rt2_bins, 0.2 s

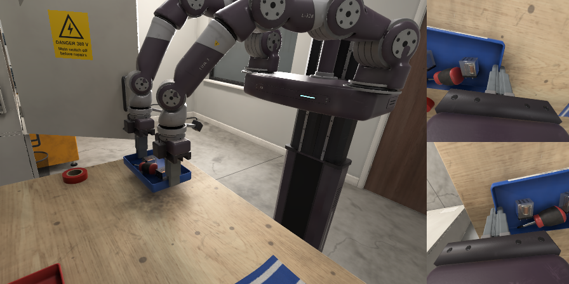R 501 -263 47, 2 1 -100, -1 100 1, 2. L 499 -66 47, -2 1 -100, -1 100 1, 2. Camera 771 402 370, -61 -71 -36, -77 63 7

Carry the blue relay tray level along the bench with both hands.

0 129 123 115 128 128 128 255 128 123 115 128 128 128 255
